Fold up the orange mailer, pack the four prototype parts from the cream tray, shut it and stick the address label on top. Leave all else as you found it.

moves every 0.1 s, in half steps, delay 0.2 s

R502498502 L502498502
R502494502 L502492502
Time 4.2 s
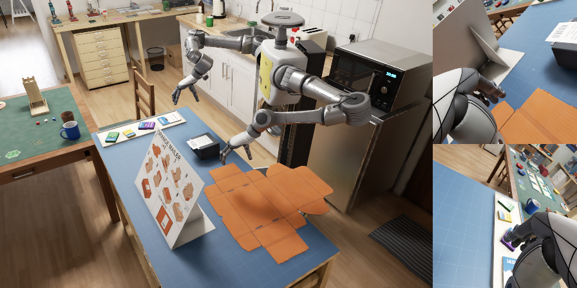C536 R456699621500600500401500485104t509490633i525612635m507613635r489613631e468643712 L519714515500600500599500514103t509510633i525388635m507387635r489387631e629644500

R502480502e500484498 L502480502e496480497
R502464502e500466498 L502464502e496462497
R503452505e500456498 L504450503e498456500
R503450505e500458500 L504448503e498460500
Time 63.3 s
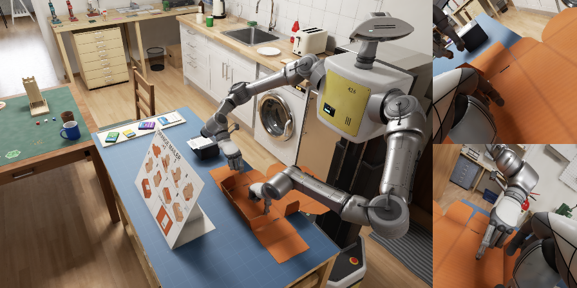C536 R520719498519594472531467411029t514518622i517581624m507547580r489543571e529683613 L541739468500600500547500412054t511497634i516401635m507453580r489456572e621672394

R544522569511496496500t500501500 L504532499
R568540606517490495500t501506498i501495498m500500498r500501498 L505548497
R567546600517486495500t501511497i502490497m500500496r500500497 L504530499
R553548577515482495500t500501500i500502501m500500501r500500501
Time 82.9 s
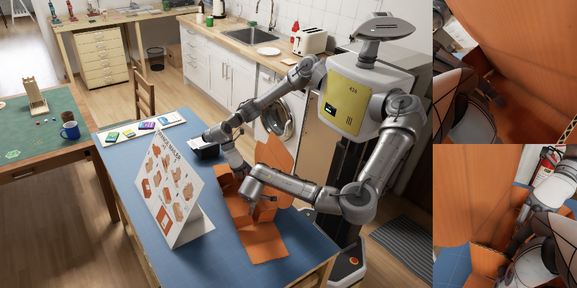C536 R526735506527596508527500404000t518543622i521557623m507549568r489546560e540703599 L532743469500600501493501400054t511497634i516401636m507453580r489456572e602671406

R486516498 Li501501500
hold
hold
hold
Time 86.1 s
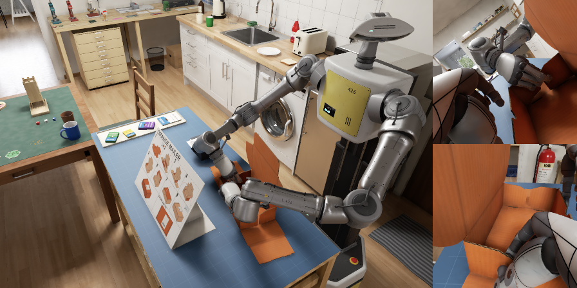C536 R523738506552584514526500403000t519543621i520557623m507549568r489546559e537703590 L509726463485591540531542415054t511497634i516401636m507453580r489456572e606676406

R504516501507498495500
R504520501507496495500
R502524500507496495500t501510497i502490495
R502524500
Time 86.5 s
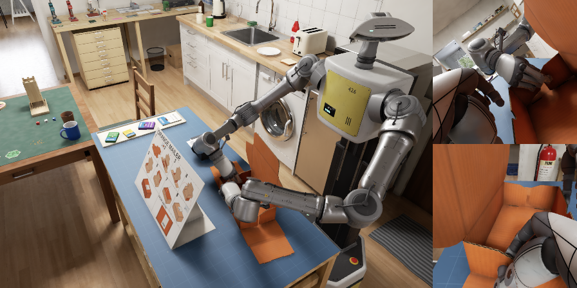C536 R523739506552584516527502404000t519543621i520557623m507549568r490546559e537702589 L509726463485591540531542415054t511497634i516401636m507453580r489456572e606676406

R502526502505498493500
hold
R504524503505498493500
hold
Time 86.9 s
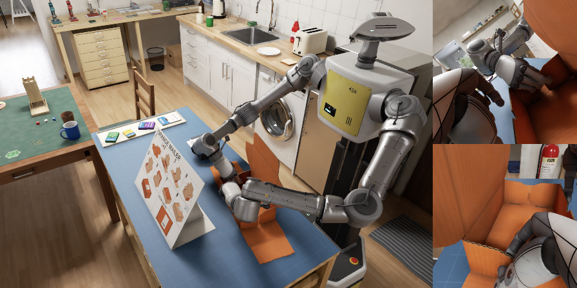C536 R523739506552584518528504404000t519543621i520557622m507549568r491545557e536701588 L509726464485591540531542415054t511497634i516401636m507453580r489456572e606676406

hold
hold
R504518503t502517493i503484491m500500501 L487488461500492498500t500496500i500502500
R504516503t503526487i505477484 L479480423499486496500t501493497i500505498
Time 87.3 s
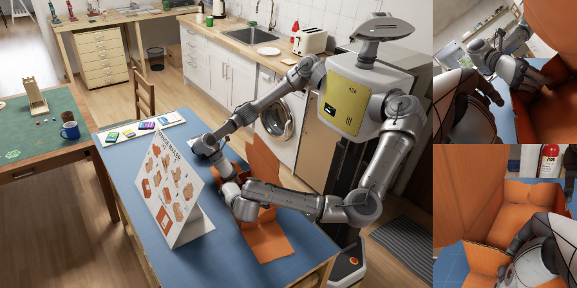C536 R522740506551584519528504404000t518543621i520557622m507549568r490546557e536701588 L509726463485591540531542415054t511497634i516401636m507453580r489456572e605676406

R506514503t503526487 L502480411495494493500t502490494i500509495
Rt503526486m500500499 L532484412494504489500t502490491i500510492e511468475
Rt503526486 L546486415492508486500t502490491i500510490e511466475
Rt503526486 L551490418492510486500t501496495i500504495e508470479
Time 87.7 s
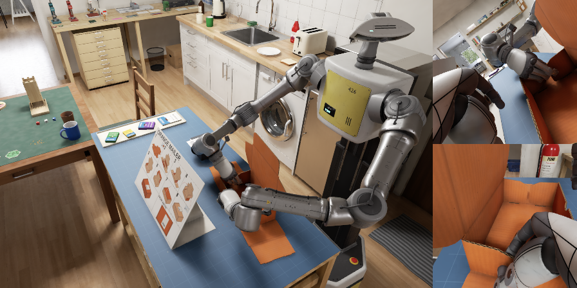C536 R522740506551584519528505404000t519543621i520557622m507549569r490546557e536701588 L509723448487592537537539416040t513488629i516410632m507453580r489456572e607673403

Rt503526486 L555496419492512486500t501498497i501504496e511474482
Rt503526486 L561502424492510486500e514476480
Rt503526486 L566518437492508486500t500499500i500503499e524490482
Rt503526486 L574534450492506486500t501498500i500501500
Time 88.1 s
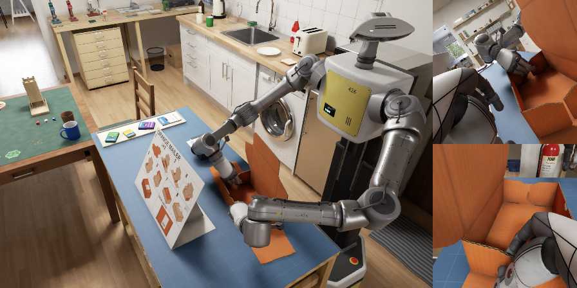C536 R522740506551584519528505404000t519543621i520557622m507549568r490546557e536701588 L520721429498594533534531411030t514482622i517418624m507453580r489456572e611667397

Rt503526486 L578546461494506487500t500499502i500503500
Rt503526486 L579550468494504489500t500493500i501509498m500500497r500500497
Rt503526486 L579550470494504489500t500499500i500499500m500499500r501500500
Rt503526486 L574546471496504491500m500500501
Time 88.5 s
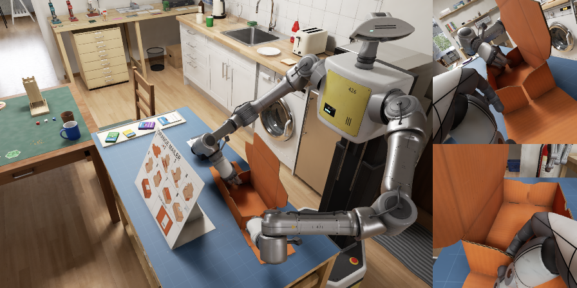C536 R522740506551584519528505404000t519543621i520557622m507549568r490546557e536701588 L537729418508596528533524409027t515480623i517421623m507453580r489456572e620666393

R505516505t503526486 L546528484497502493500i499495501r500500501
Rt503526486 L515510497
Rt503526486
Rt503526486
